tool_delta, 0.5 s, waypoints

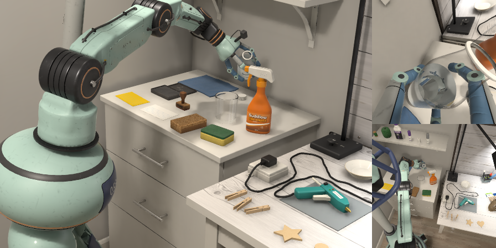R 243 706 2056, 75 66 -5, -58 63 -52, 66, tips 0 -29 152, 34 22 150, -43 32 150. Camera 870, 1 41 91, 100 -2 0

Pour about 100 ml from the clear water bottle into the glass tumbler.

R478512484483481534484t500524492i495490500m505487500
